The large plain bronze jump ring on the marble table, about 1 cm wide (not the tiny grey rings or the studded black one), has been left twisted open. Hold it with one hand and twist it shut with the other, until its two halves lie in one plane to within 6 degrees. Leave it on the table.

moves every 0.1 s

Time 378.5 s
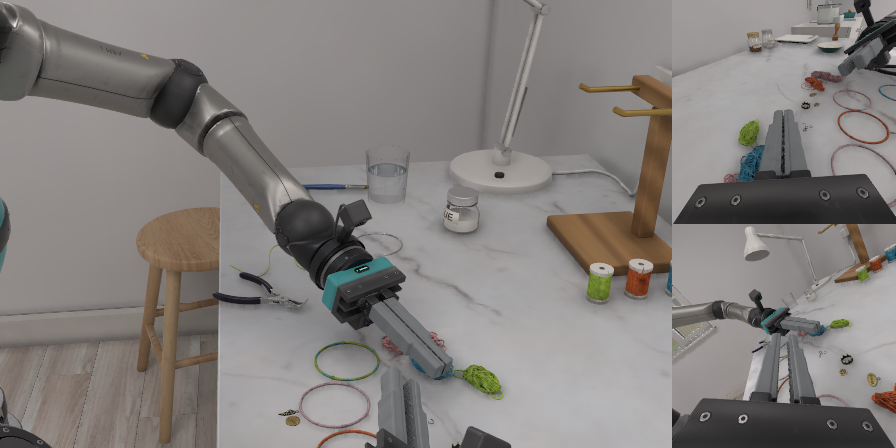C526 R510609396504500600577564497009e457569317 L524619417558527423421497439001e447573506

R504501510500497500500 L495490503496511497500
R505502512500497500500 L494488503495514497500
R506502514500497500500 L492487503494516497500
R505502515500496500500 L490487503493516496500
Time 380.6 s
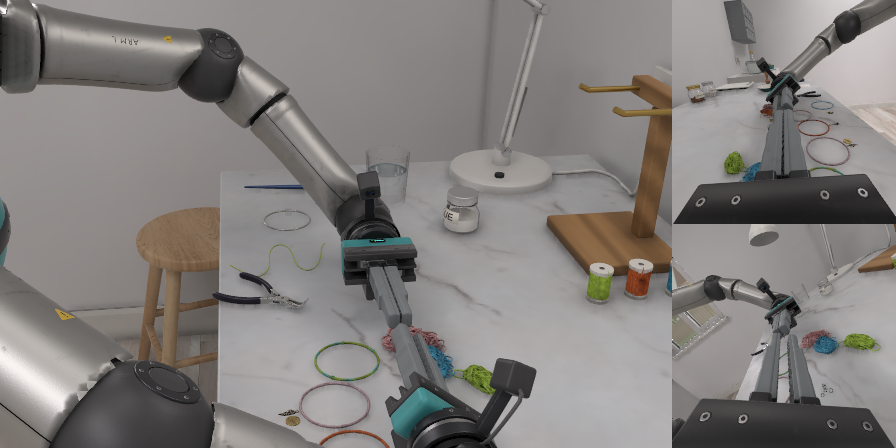C526 R514611417488500599576564509009e469573334 L513609422512500401401500488000e458564496

R498500511
R498500508
R499500505
R500500504
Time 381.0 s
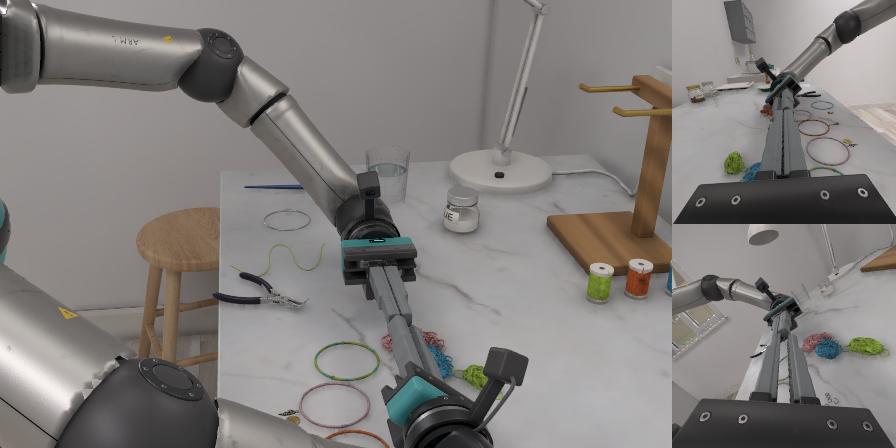C526 R513611420488500599576564509009e470574335 L513609422512500401401500488000e458564496

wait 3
R500500500500500500497
hold
R499501500
hold
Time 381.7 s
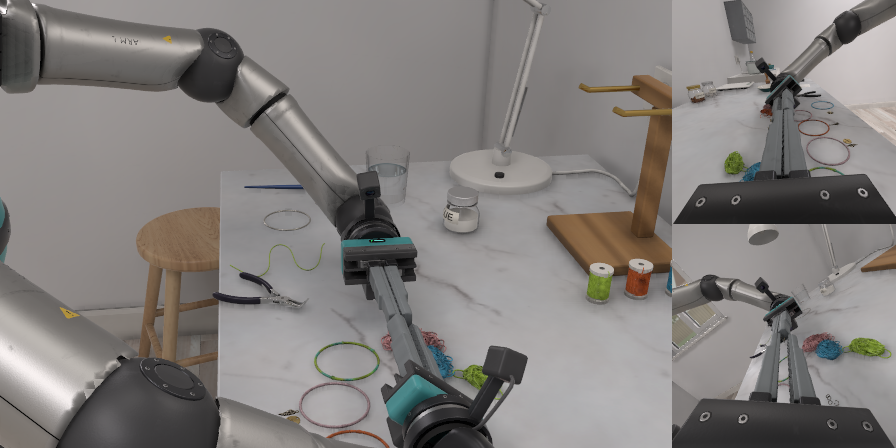C526 R513611421488500599576564509009e470574336 L513609422512500401401500488000e458564496

R500500499
hold
R500500500500500500497
hold
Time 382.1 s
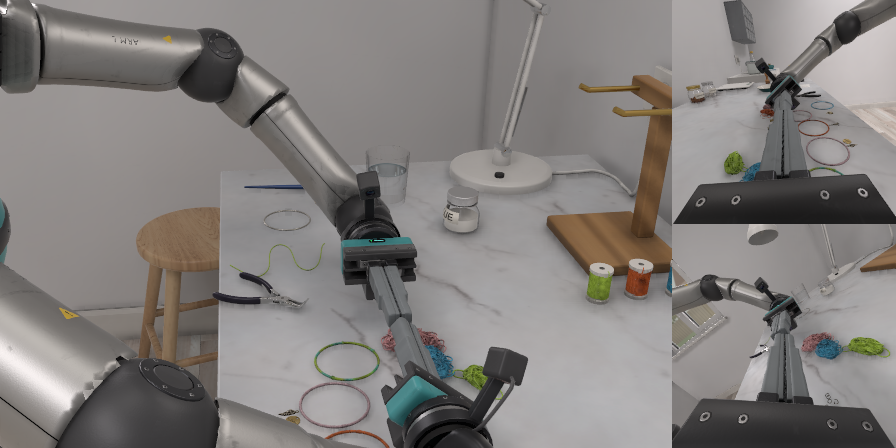C526 R513611420488500599576564509001e470574336 L513609422512500401401500488000e458564496

hold
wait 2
R500499501500500496500
R500499501501500492500
R499499501502500490500
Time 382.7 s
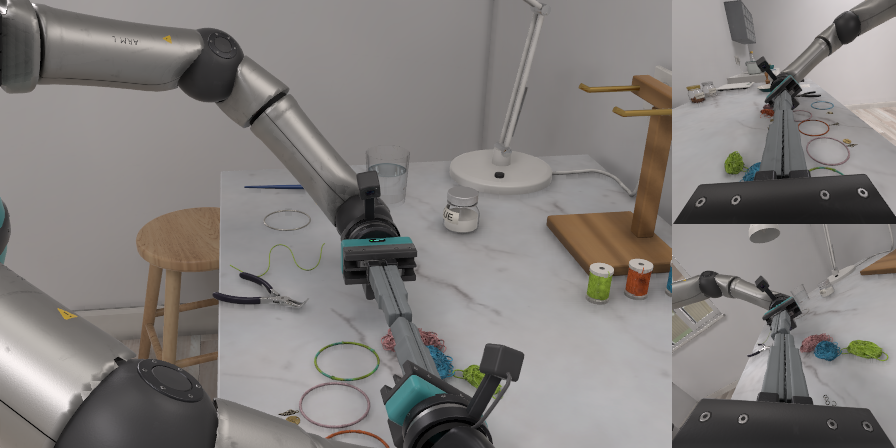C526 R513611421488500599580560509000e470574335 L513609422512500401401500488000e458564496

R499500501502500489500
R499500501502500488500
R499500501502499486500
R499499500502499485500
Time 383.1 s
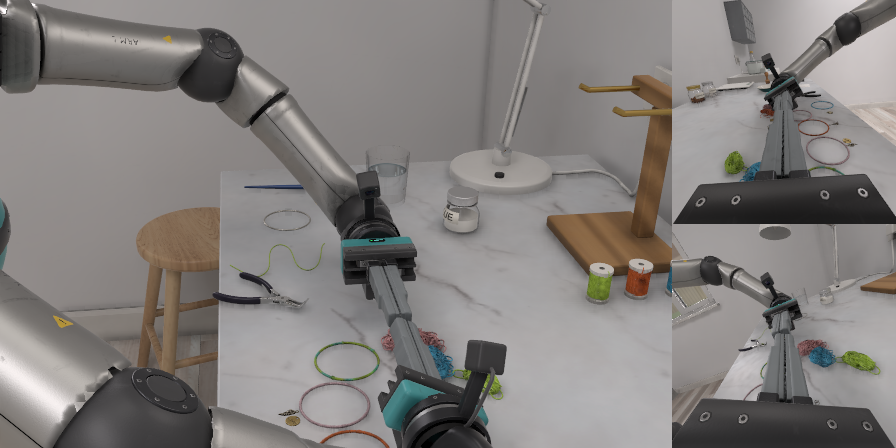C526 R513611421488500599589544510000e469575335 L513609422512500401401500488000e458564496

R499499501503500484500
R499500501503500484500e499500500
R499500501503500484500
R499499500503500484500
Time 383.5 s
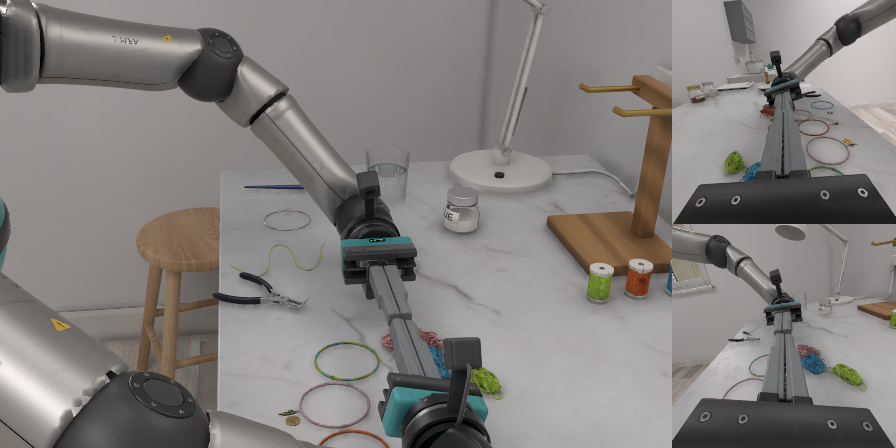C526 R513611421488500599597521511000e468575335 L513609422512500401401500488000e458564496

R499500500502500485500
R500500501502500487500
R500500501502500488500
R499500500502499490500
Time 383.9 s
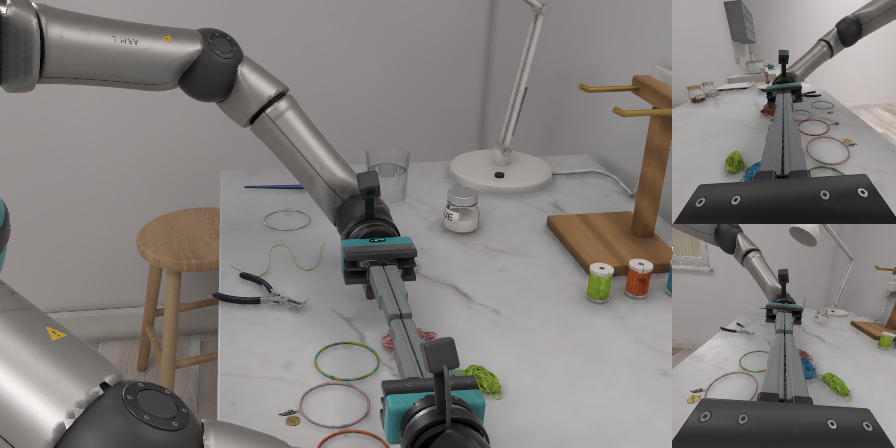C526 R513611421489500599599500511000e468577334 L513609422512500401401500488000e458564496

R499500500501499491500
R500500501501500494500
hold
hold
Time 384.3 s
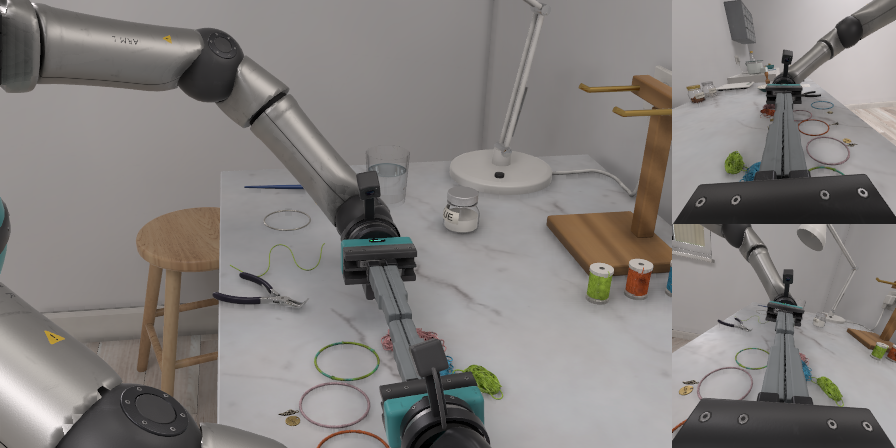C526 R512611421488500599599491512000e468577335 L513609422512500401401500488000e458564496

hold
hold
hold
hold
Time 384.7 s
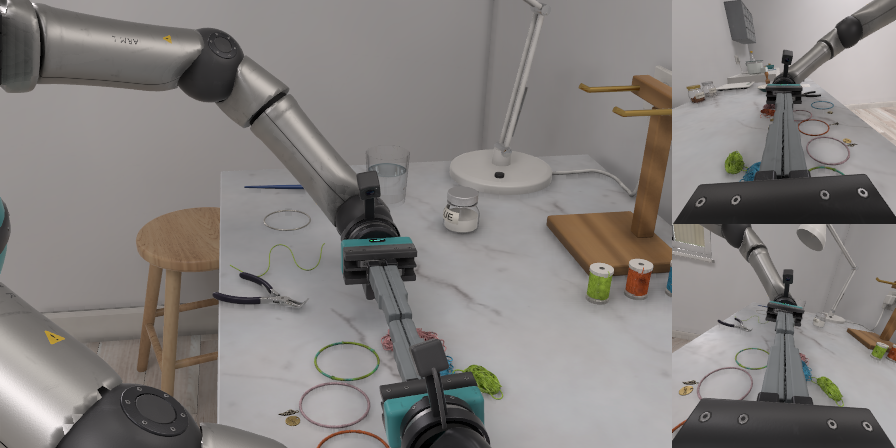C526 R512611421488500599599491512000e468577335 L513609422512500401401500488000e458564496

R500500501500500500510
hold
hold
R500500499
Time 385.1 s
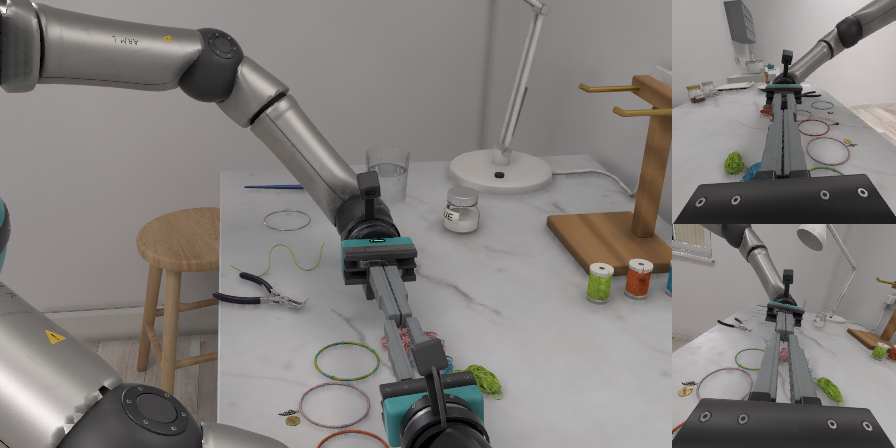C526 R512611421488500599599491512010e468577335 L513609422512500401401500488000e458564496

hold
R500500497
R501500494
R502502491
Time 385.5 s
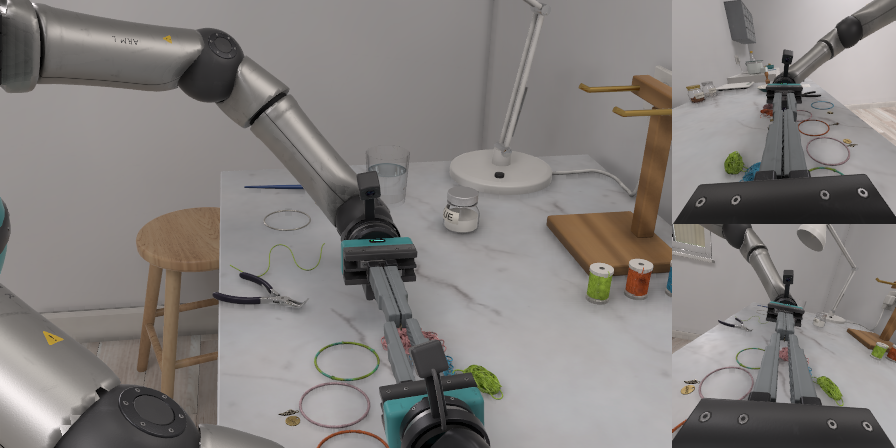C526 R512611420488500599599491512010e467577334 L513609422512500401401500488000e458564496

R502503490
R501503493
hold
hold
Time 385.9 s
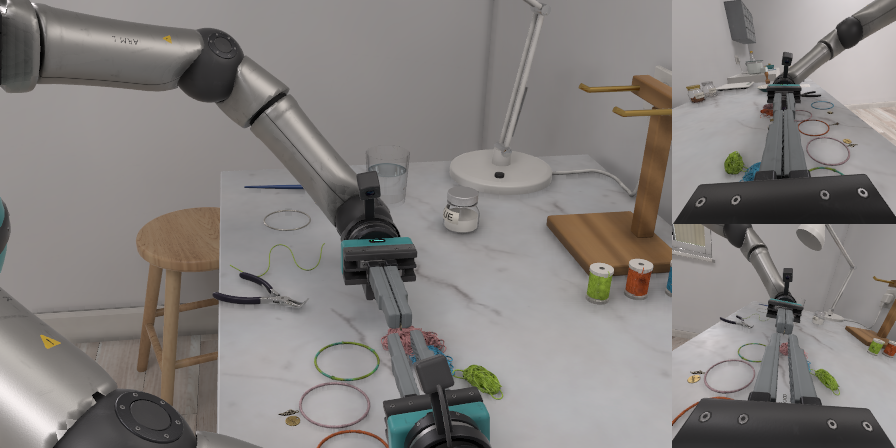C526 R513612417488500599599491512010e467578334 L513609422512500401401500488000e458564496

hold
R500500496499501503500 L503500499502498502500
R501499492499502507500 L506500498504495503500
R501499489499502508500 L507501498505493504500
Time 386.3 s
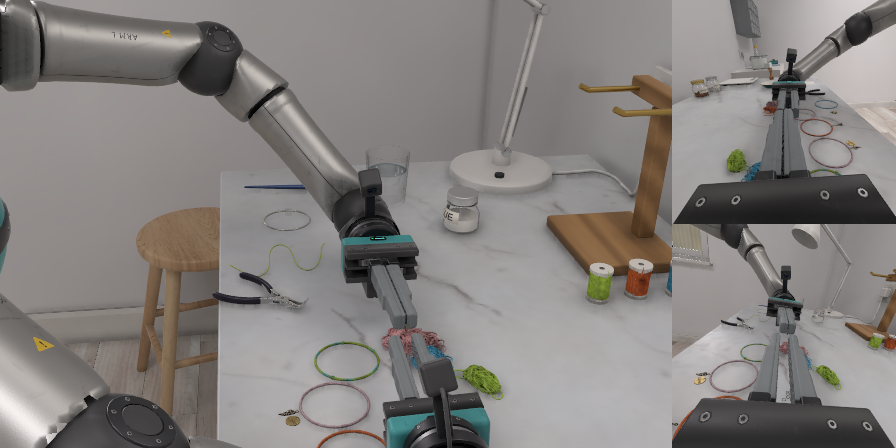C526 R513612414490500599599498510010e466577332 L514609421517504401401497483000e458562497

R500500489499502509500 L507503498506492505500
R500499487499503511500 L508504497506491506500
R499498485499503512500e495492487 L509504497506489506500
R498497483499504513500 L509506497507488506500
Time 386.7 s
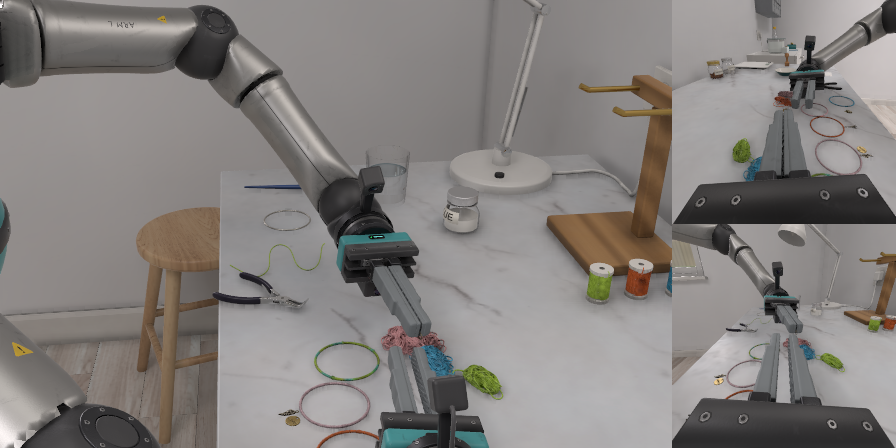C526 R513611408494500600599514506010e464575328 L518611420531515406406491468000e456558501

R498496483499504514500 L508508497507487507500
R496496482499504515500 L508509497507486507500
R495495482499504516500 L508511497507485507500
R494494482500504515500 L506513498507485507500
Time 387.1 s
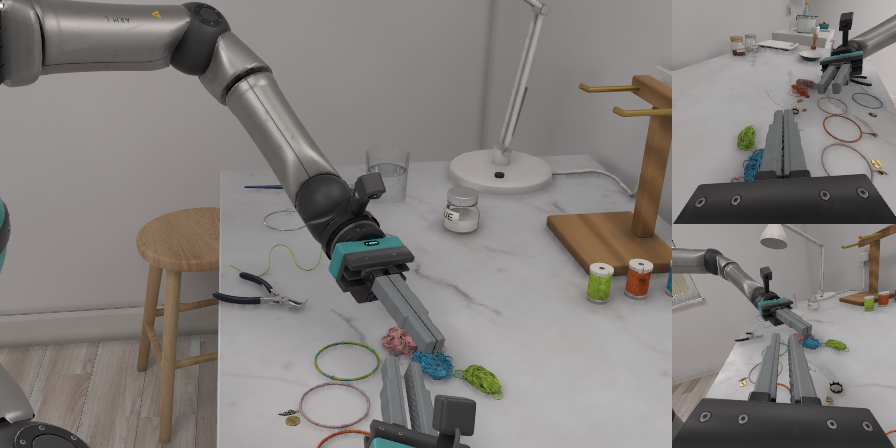C526 R511610402500500600594534500010e459572320 L521614419545526415414487450000e453558504

R495495484500504514500 L504513497507485507500
R495496488500503511500 L502510495505488506500
R496496491500502508500 L501509498504491505500
R497497493500501506500 L501507501504493503500
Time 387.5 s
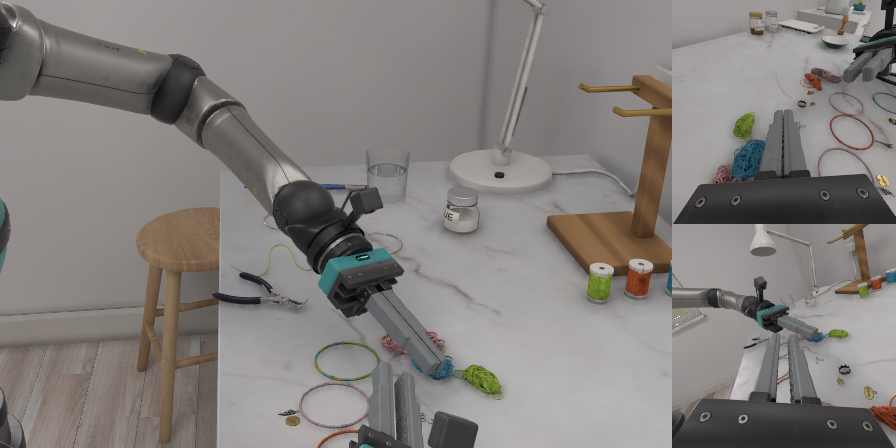C526 R509608396505500600587549496010e455569314 L522619417557538427426485435000e445575507

R497497493500501506500 L502506502503492503500e479541491
R496497492501502508500 L502508501503489504500e481540486
R495496491501502509500 L502510502504488504500
R495496491500502508500 L503508501503490502500
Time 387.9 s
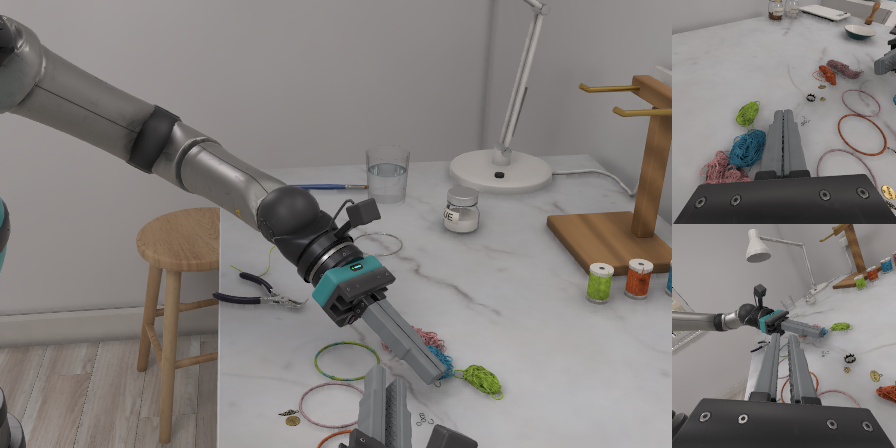C526 R507606392508500600579561494010e452567311 L523623418565546440438486423000e437590502

R496496493500502507500 L502507500502494501500
R498498496 L501507500501497501500
L500507500
L500506500
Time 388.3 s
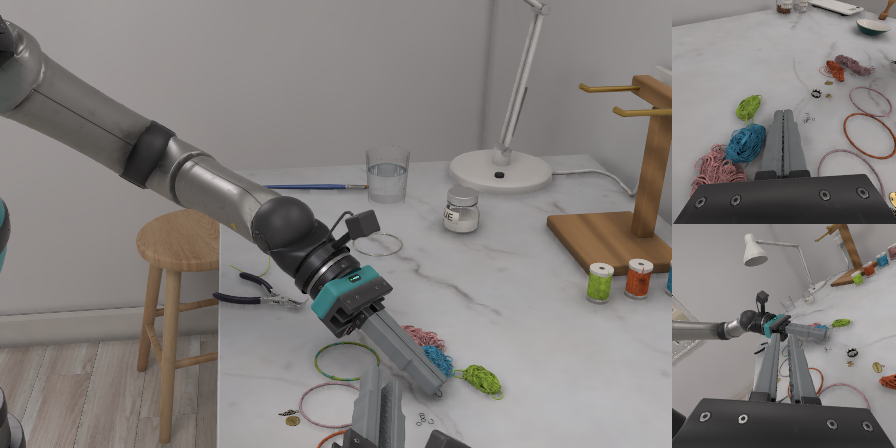C526 R506605391510500600576564493010e450565309 L523626418567547443442486420000e435594500

L500504500
L500503499
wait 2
L500501500500500500524
hold
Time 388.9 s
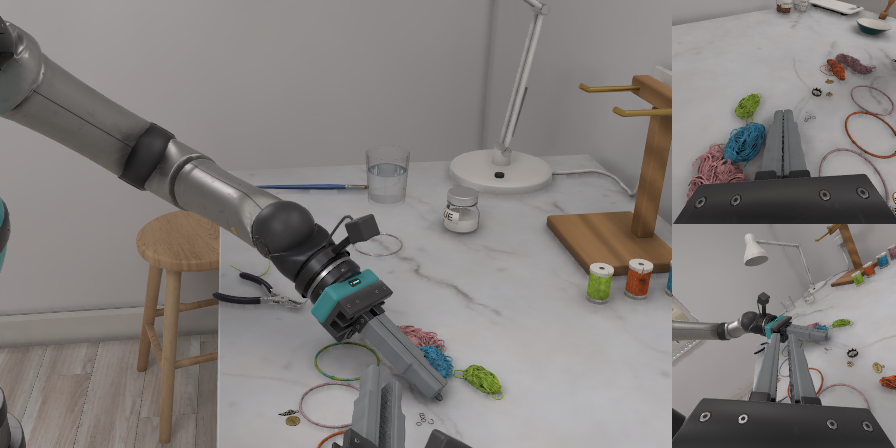C526 R506605391509500600576564493010e450565309 L523627418567547443442486420000e435595499

hold
hold
hold
hold
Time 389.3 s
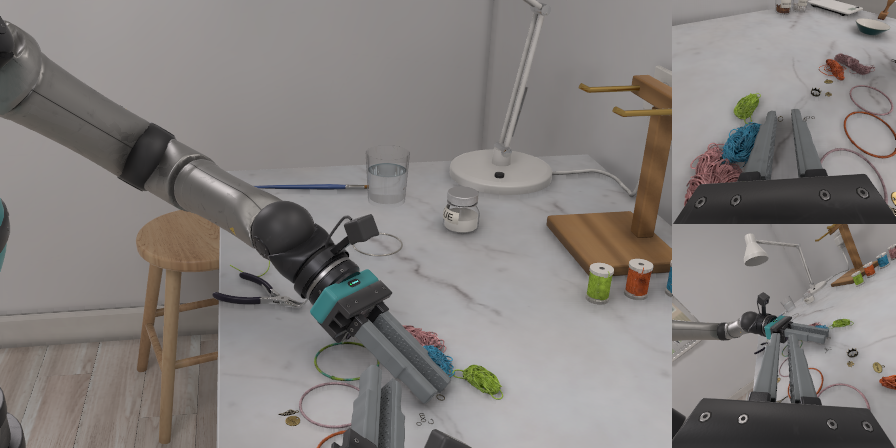C526 R506605391509500600576564493010e450565309 L523627417567547443442486420023e435595499

hold
L501501502
hold
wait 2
L500497502
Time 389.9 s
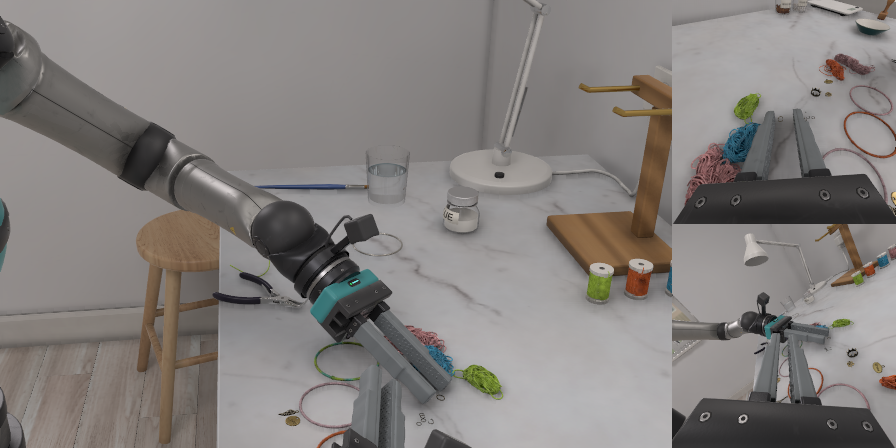C526 R506605391509500600576564493010e450565309 L523627418567547443441486420024e435595499

L499491503
L495484503
L491482506
L488481510
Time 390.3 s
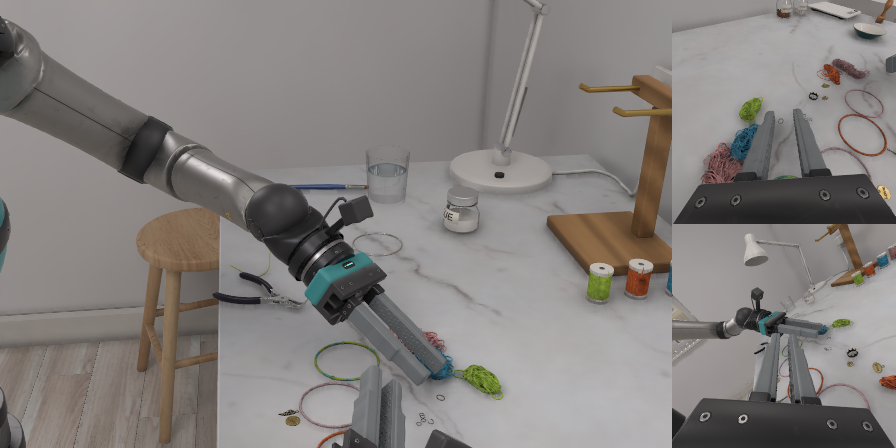C526 R506605391509500600576564493010e450565309 L521621419567547443442486420024e434593502

L486483512
L486487511
L488490509
L493494506
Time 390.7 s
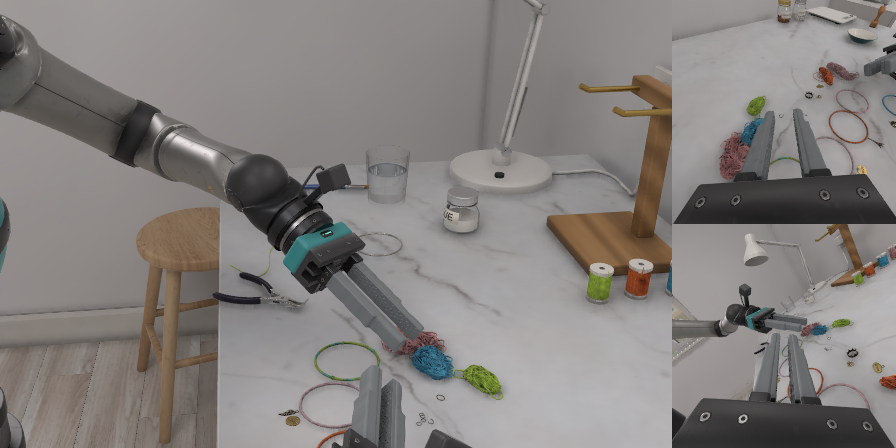C526 R506605391509500600576564493010e450565309 L515615424568547443442486420024e430590508

L497497502
hold
hold
hold
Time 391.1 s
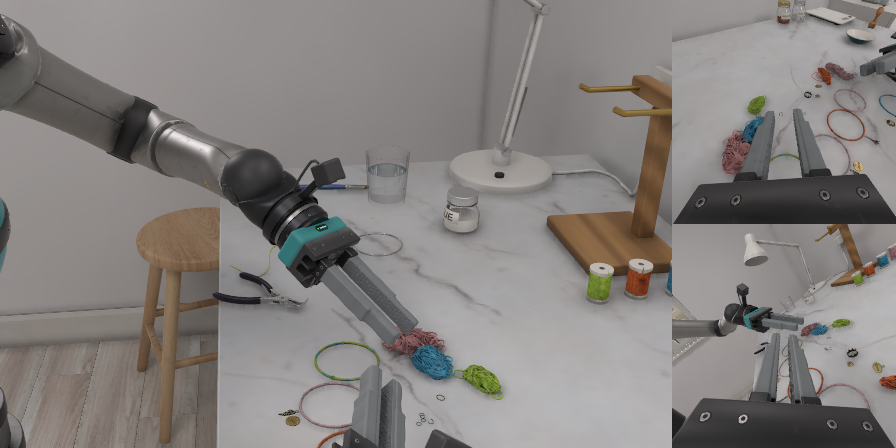C526 R506605391509500600576564493010e450565309 L514614425567547443442486420024e429589509

hold
hold
hold
hold
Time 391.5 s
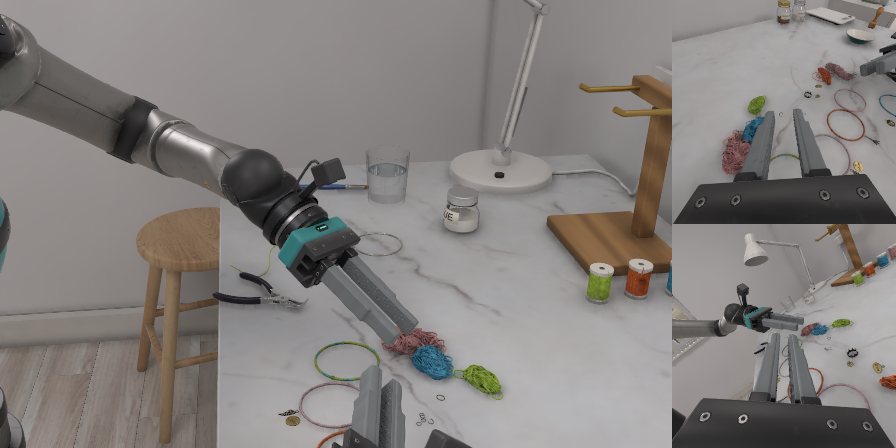C526 R506605391509500600576564493010e450565309 L514614425567547443442486420024e429589509

hold
hold
hold
hold
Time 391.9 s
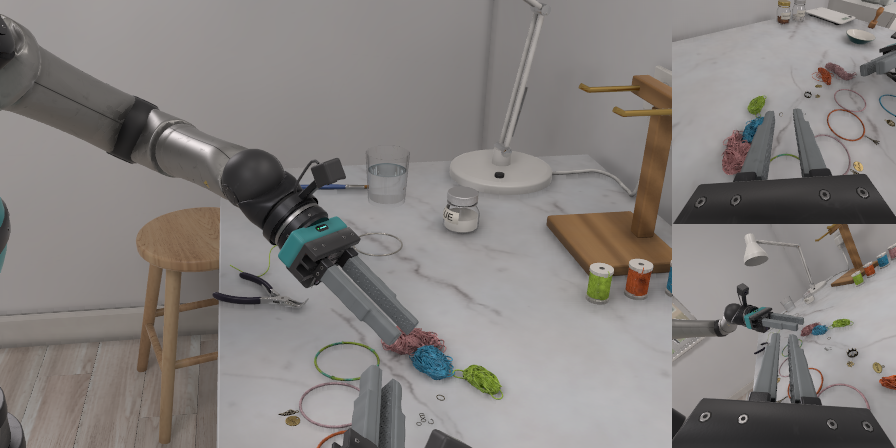C526 R506605391509500600576564493010e450565309 L514614425567547443442486420024e429589509

done
